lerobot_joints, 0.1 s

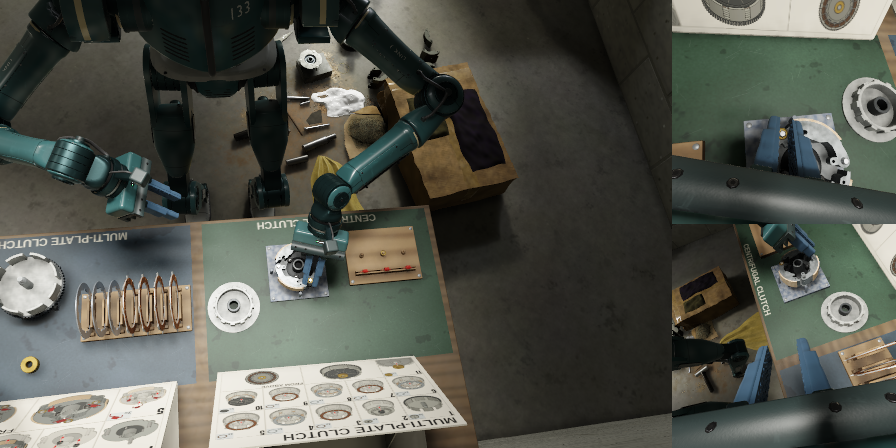R joints 52 45 -40 118 -89 81 -22, 420 -94 1025, 10 66 -75, 99 -14 1, 29. L joints 69 50 -86 108 -137 53 52, 550 170 884, 61 -21 -77, -31 -95 1, 11. Torso joints 389. Base. Camera 870 35 2036, -35 17 -92, 13 98 13
{"right_j1.pos": 52.2, "right_j2.pos": 45.4, "right_j3.pos": -39.6, "right_j4.pos": 117.9, "right_j5.pos": -88.8, "right_j6.pos": 80.9, "right_j7.pos": -22.0, "right_grip.pos": 26, "left_j1.pos": 69.4, "left_j2.pos": 50.3, "left_j3.pos": -86.4, "left_j4.pos": 107.6, "left_j5.pos": -136.8, "left_j6.pos": 53.5, "left_j7.pos": 52.5, "left_grip.pos": 10, "t1.pos": 388.8, "forward.pos": 0.0, "left.pos": 0.0, "turn_left.pos": 0.0}

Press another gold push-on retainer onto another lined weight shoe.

{"right_j1.pos": 52.1, "right_j2.pos": 45.5, "right_j3.pos": -39.6, "right_j4.pos": 118.0, "right_j5.pos": -88.9, "right_j6.pos": 80.9, "right_j7.pos": -22.0, "right_grip.pos": 26, "left_j1.pos": 69.3, "left_j2.pos": 50.4, "left_j3.pos": -86.3, "left_j4.pos": 107.7, "left_j5.pos": -136.9, "left_j6.pos": 53.3, "left_j7.pos": 52.5, "left_grip.pos": 0, "t1.pos": 389.1, "forward.pos": 0.0, "left.pos": 0.0, "turn_left.pos": 0.0}
